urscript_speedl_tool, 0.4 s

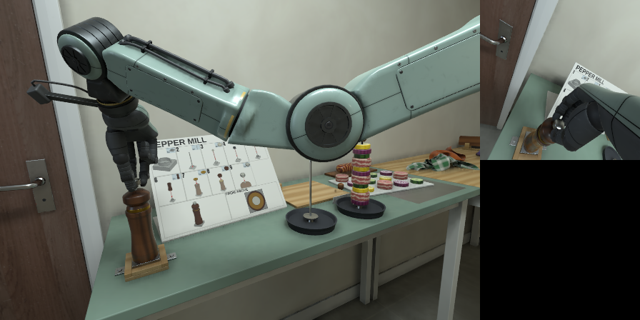R -236 123 484, -1 100 -1, -8 1 100, 15, tips 20 39 149, 31 73 150, 8 73 150, -14 51 67. Base. Camera 325, -1 19 98, 100 6 0

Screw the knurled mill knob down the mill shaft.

speedl(in_tool([0.000, 0.001, -0.002, -0.02, 0.01, 0.44]), a=5)
rq_move(254)
set_thumb([0.000, 0.000, 0.000])
set_index([0.000, 0.000, 0.000])
set_middle([0.000, 0.000, 0.000])
set_ring([0.000, 0.000, 0.000])
set_base([0.000, 0.000, 0.000])
